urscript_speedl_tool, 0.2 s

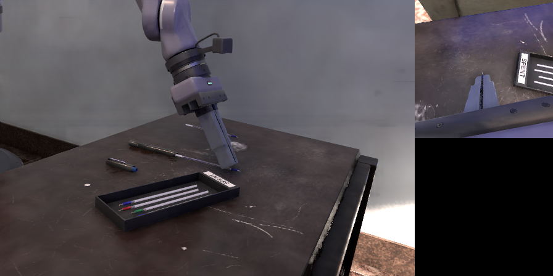R 60 239 644, 48 83 -29, -40 -9 -91, 2. Camera 259, 3 30 95, 99 -11 0

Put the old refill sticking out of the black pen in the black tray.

speedl(in_tool([0.033, -0.001, 0.019, 0.00, 0.00, 0.00]), a=5)
rq_move(243)
